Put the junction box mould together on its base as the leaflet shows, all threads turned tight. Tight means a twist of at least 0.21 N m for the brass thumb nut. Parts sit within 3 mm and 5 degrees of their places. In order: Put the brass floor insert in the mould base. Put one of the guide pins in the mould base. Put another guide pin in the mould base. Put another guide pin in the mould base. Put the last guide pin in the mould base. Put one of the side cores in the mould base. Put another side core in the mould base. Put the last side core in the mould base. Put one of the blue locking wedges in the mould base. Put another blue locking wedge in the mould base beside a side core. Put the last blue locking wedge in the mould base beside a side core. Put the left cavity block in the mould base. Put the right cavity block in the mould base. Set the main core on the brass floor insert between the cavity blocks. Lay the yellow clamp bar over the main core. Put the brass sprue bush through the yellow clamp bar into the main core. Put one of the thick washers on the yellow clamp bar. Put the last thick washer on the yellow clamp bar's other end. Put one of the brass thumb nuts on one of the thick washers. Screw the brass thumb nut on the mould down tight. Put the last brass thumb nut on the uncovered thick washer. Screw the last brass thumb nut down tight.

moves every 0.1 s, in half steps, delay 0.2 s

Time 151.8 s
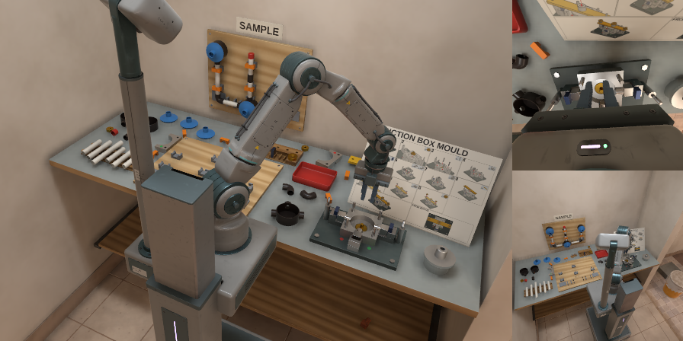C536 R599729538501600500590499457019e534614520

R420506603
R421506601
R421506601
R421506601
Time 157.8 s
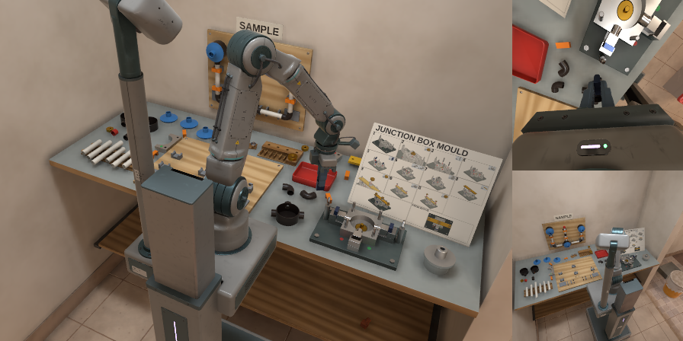C536 R564717533500600500508500400011e504599510

R582538403498546499500
R581548413498544499500
R572552427499538497500
R547548452501526498500
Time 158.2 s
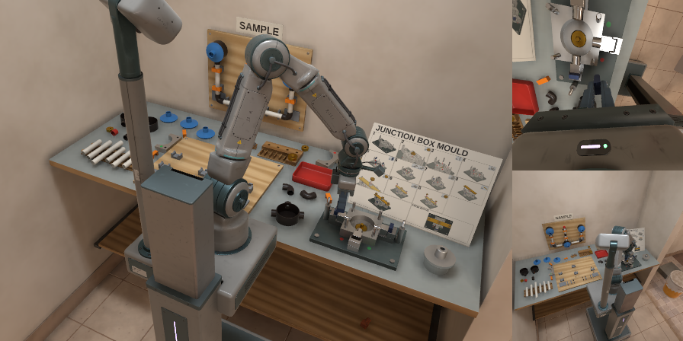C536 R578722511499600500476500403011e515603514

R524540474500514500500
R509524491
hold
hold
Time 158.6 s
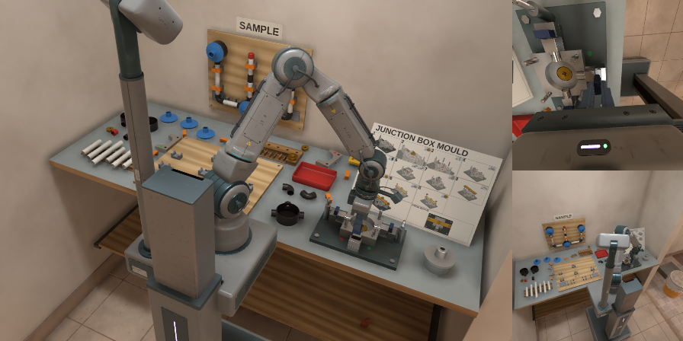C536 R589732500499600500457500410011e531611517

hold
hold
hold
hold
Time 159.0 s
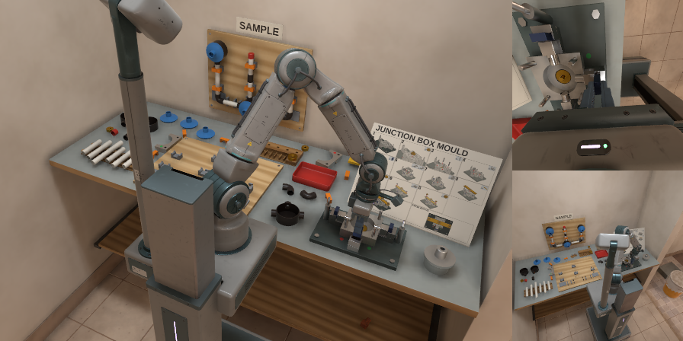C536 R589732500499600500457500410011e531611517

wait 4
R498502499500502500500
R498504499
R500506500
R500506500
R500508500
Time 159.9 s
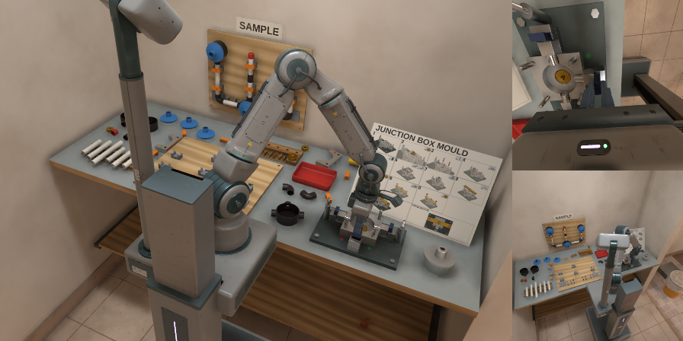C536 R589733500499600500457500410011e531611518

R498510499
R500512500
R500512500
R500512500
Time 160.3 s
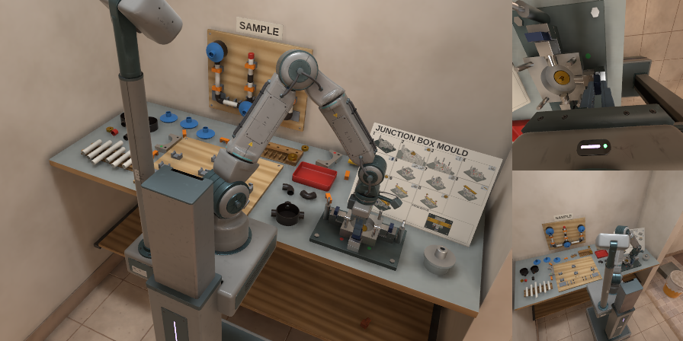C536 R589735500499600500457500410011e532612518

R500512500
R500512500
R500512500
R500512500
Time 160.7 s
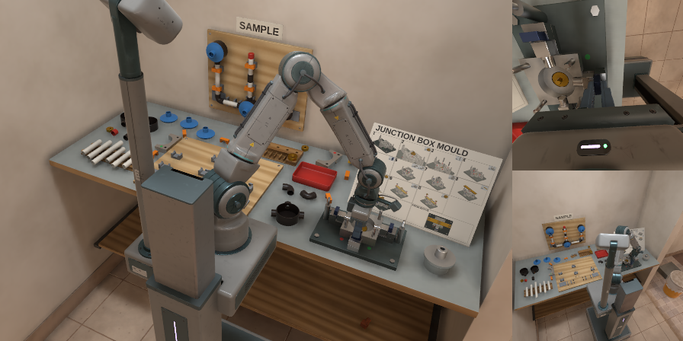C536 R589737500499600500457500410011e534613518

R500512500
R500510500
R500508500
hold
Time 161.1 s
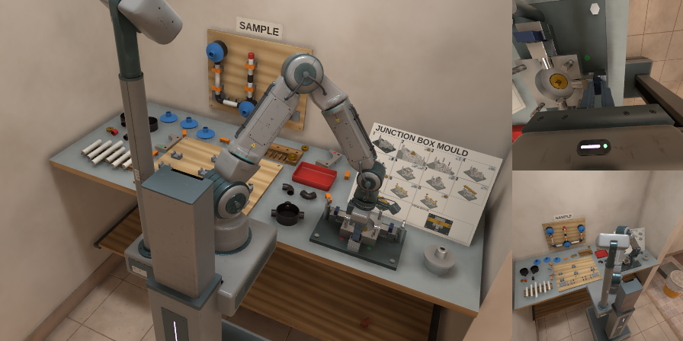C536 R589740500499600500456500410011e536615518

hold
R500500500
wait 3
R500500500500500500510
R500500500500500500508
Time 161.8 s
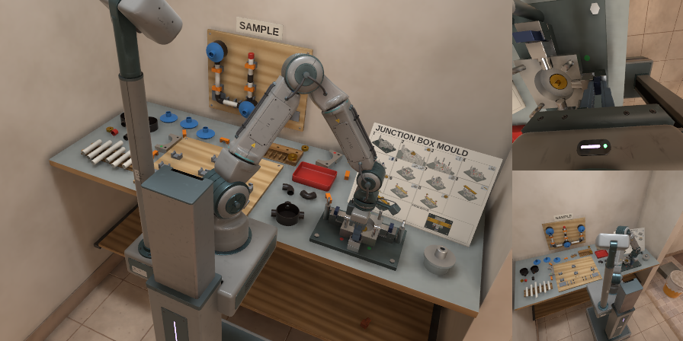C536 R589740500499600500457500410011e536615518

hold
hold
R500498500
R500484500
R499470506500498500500
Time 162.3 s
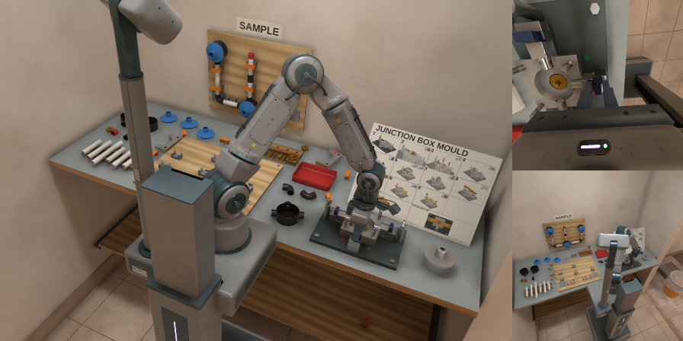C536 R589740500499600500457500410019e536615518

R496456534500486500500
R492452563500474500500
R489454596500462500500
R485460612500456500500
